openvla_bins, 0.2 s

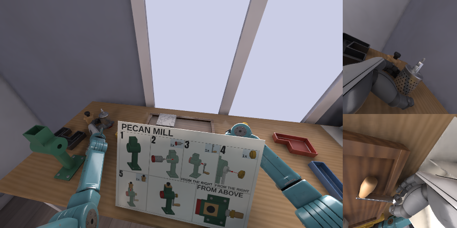R 83 160 591, -88 -11 46, -16 99 -6, 36, tips 15 21 124, 21 72 125, 4 73 125. L -374 43 755, 24 -39 89, 97 16 -19, 66, tips 15 -7 125, 21 -87 126, 4 -88 125. Base. Head 10 39. Camera 538, 0 -78 -62

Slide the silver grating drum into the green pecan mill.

128 128 128 128 128 128 91 128 130 128 128 127 127 128 126 128 128 128 128 128 128 128 172 128 126 128 128 130 128 128 131 128 128 128 128 128 128
